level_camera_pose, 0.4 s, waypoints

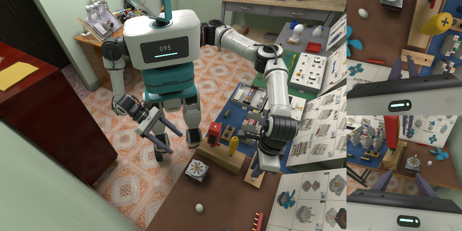R -57 643 409, 70 62 -36, -46 0 -89, 82. L 239 655 274, -2 100 -2, 22 2 98, 20. Base. Camera 759, -7 75 66, 100 10 0
R486661352570562464454500411082 L560664318498600498522502598020 B500500500

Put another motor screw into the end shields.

R486661352570562464455500411082 L562675318500600500553500585020
